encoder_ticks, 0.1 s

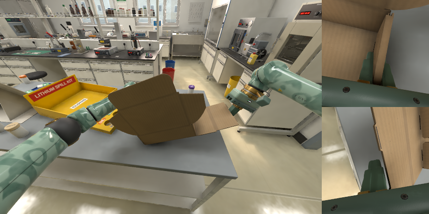R joints 94 47 -75 79 146 -114 -110, 550 -241 970, -15 41 -90, 0 91 42, 0. L joints 77 23 -64 66 149 -134 -92, 509 118 875, -50 -35 -79, -3 92 -38, 9. Torso joints 259. Base. Head 6 39. Camera 184 9 1305, 77 8 -63, 11 -99 0
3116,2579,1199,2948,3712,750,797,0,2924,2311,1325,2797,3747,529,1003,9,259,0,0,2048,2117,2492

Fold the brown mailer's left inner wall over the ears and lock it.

3136,2561,1190,2948,3721,737,826,0,2961,2286,1269,2779,3759,504,1062,7,259,0,0,2048,2115,2491
